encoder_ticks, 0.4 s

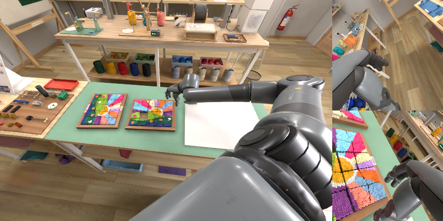R joints 23 83 -51 111 42 -36 51, 562 -359 71, 0 0 -100, 100 7 0, 65, tips 17 6 124, 27 87 125, 6 87 124, -13 41 67. L joints -13 107 14 123 68 -89 102, 483 477 308, 0 1 -100, -39 -92 0, 96, tips 17 13 122, 29 -106 123, 6 -107 125, -18 -107 121. Torso joints 682. Base. Head -31 50. Camera 116 -40 632, 54 -33 -77, -52 -85 0
2311,2989,1468,3307,2529,1633,2634,65,17,6,124,27,87,125,6,87,124,-13,41,67,1894,3263,2207,3445,2819,1038,3209,96,17,13,122,29,-106,123,6,-107,125,-18,-107,121,682,0,0,2048,1692,2621

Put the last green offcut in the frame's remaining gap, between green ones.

2198,3045,1528,3262,2440,1593,2901,65,17,6,124,28,87,125,6,87,125,-13,41,67,1895,3265,2206,3444,2821,1039,3209,96,17,13,122,29,-106,123,6,-107,125,-18,-107,121,682,0,0,2048,1693,2621
